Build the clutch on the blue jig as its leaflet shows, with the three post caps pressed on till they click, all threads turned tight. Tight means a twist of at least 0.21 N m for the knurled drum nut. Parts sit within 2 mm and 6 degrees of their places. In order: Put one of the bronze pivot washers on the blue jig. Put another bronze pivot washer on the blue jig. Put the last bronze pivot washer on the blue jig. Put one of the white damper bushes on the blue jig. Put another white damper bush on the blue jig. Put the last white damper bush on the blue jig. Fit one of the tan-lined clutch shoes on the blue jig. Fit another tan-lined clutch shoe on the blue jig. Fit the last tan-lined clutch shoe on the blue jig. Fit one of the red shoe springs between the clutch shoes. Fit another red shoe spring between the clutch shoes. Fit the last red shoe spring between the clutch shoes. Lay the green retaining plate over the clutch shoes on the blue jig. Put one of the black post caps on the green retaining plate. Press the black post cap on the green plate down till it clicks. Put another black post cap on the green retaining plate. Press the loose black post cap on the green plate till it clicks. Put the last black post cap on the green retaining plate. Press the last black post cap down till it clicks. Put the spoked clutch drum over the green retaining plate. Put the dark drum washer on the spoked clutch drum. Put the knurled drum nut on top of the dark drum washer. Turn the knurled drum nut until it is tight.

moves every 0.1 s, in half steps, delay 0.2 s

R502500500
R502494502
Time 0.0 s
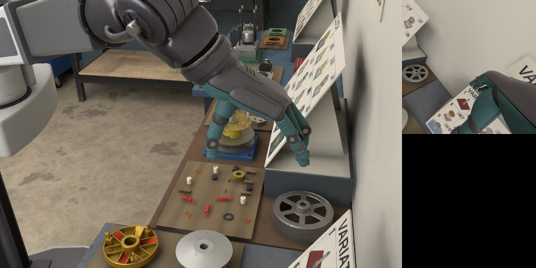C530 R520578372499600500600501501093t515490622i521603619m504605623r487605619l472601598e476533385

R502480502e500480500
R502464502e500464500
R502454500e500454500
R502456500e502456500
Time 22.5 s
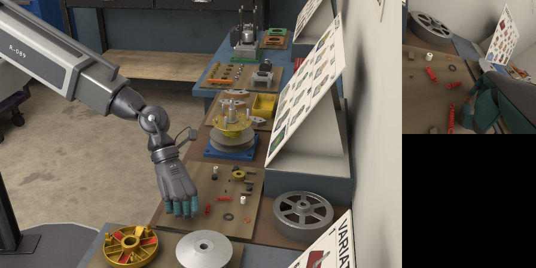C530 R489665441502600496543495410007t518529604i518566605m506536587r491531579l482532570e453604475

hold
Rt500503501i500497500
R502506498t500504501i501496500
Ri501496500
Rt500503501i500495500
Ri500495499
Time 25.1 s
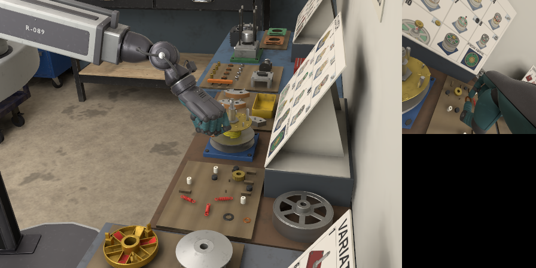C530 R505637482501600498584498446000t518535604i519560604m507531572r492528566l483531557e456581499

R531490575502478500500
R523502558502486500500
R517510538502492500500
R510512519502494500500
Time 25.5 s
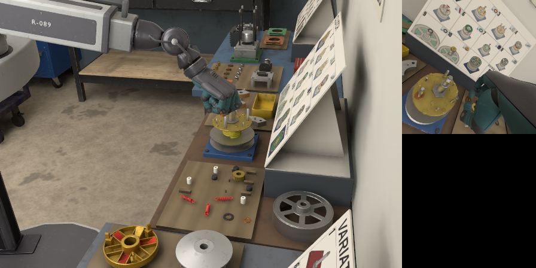C530 R514633504500600499594499467000t518535604i519560604m507532570r492529564l483531556e461577509

R505512507
R502508502
hold
hold
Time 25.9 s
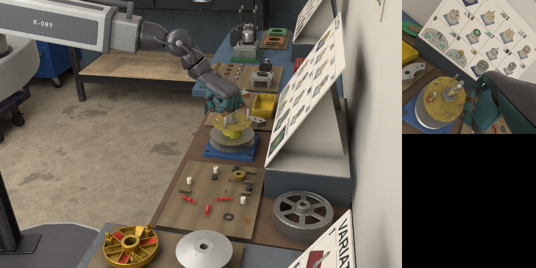C530 R515635508500600500595500470000t518535604i519560604m507532570r492529564l483531556e463579513

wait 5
R500502496
R499502494
R499502494
R499502494
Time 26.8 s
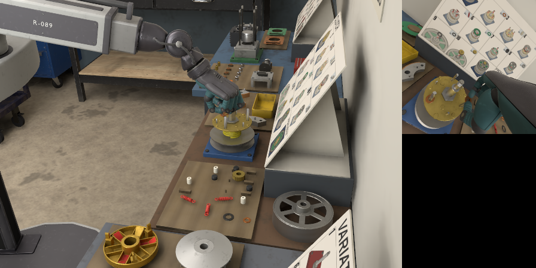C530 R515636507500600500595500470000t518535604i519560604m507532570r492529564l483531556e463579513

R500504496
R500508498
R502510498
R502510498
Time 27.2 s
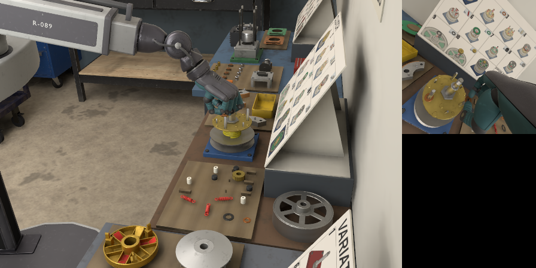C530 R515636507500600500595500470000t518535604i519560604m507532570r492529564l483531556e463579512

R502510498
R502510500
R502512500
R500512498
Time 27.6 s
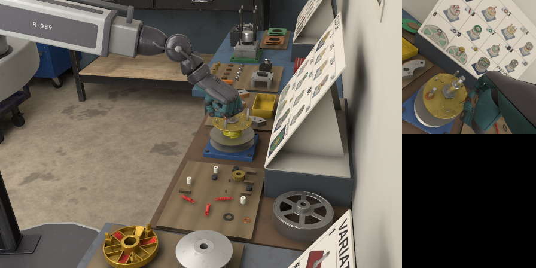C530 R515638507500600500595500470000t518535604i519560604m507532570r492529564l483531556e463581512

R500510498
R502510500
R502510500
R502510498
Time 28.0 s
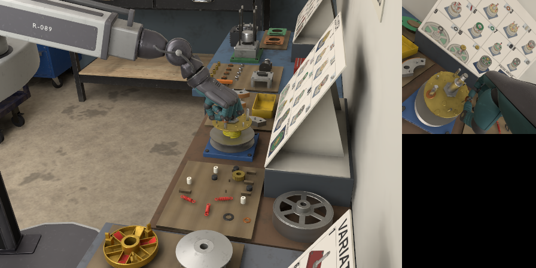C530 R515641507500600500595500470000t518535604i519560604m507532570r492529564l483531556e463583512

R500512498
R500512500
R502510500
R502510498
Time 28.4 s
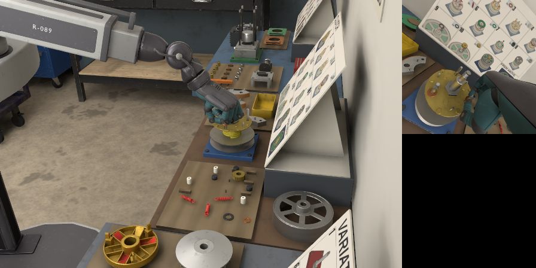C530 R515643507500600500595500470000t518535604i519560604m507532570r492529564l483531556e463585512

R502510498
R502510500
R502508500
hold
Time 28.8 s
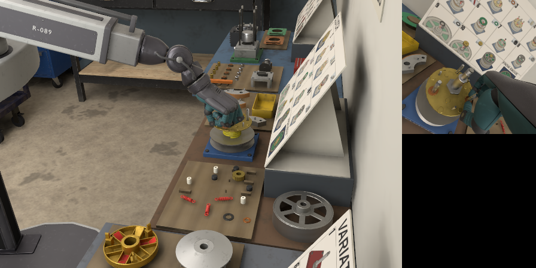C530 R515645507500600500595500470000t518535604i519560604m507532570r492529564l483531556e463587512

R500502498
hold
hold
Rt500502498i500497498r500500499
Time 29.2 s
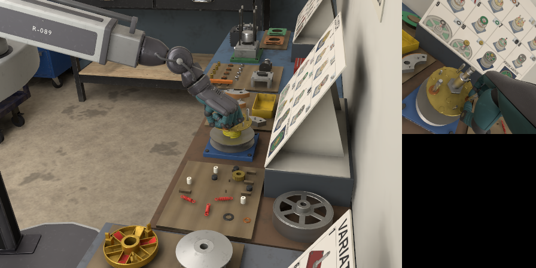C530 R515646507500600500595500470000t518535604i519560604m507532570r492529564l483531556e463588512

Rt501500500i500499500r500500501l501500500
Rt500499500i500501500r499500500l500500499
Rr500500499l499500500
Rt500498500i500502500r500500499l500500501
Rt500498500l500500501
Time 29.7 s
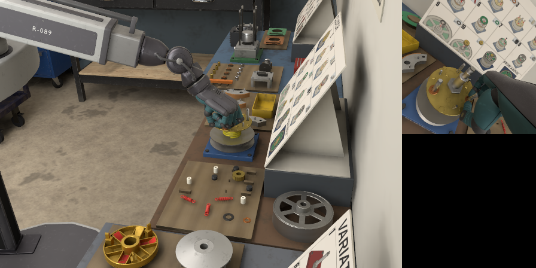C530 R515646507500600500595500470000t518534604i519560604m507532570r492529565l483531556e463588512

Rt500495500i499506501
Ri499506501
Rt500496501i499506502
Rt500497500
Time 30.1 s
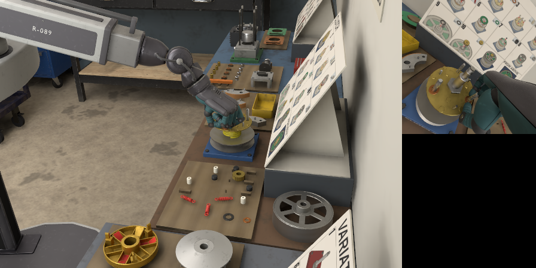C530 R515646506500600500595500470002t518531604i518564604m507532570r492529564l482531556e463588512

R502492500i499503501
R502478500
R502460498t500501501i500499500m500501505r500500503l500500502
R502448498t500502500m500502509l501499506
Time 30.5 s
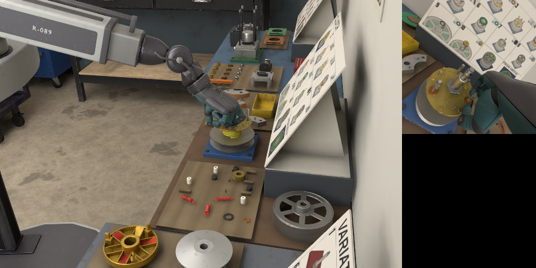C530 R515645507500600500595500470007t518528604i518568606m507532570r492529564l482531556e463587512

R502454484500496500500r500501509l500500510
R507472461500490500500m499503509l500501510
R512490434500480500500i500499499m499502505
R515504411500470498500r499501503l500501505
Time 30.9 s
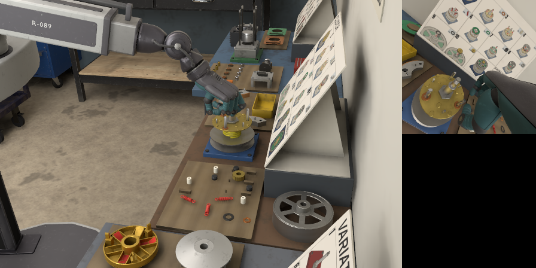C530 R515635504500600500596500473006t518529604i518567606m507534578r492529571l483530563e463579510

R515514395500462498500m500501503r499501503
R516522389498454498500
R516526389498448498500r500501502l500501502
R516528389498446498500m500500502
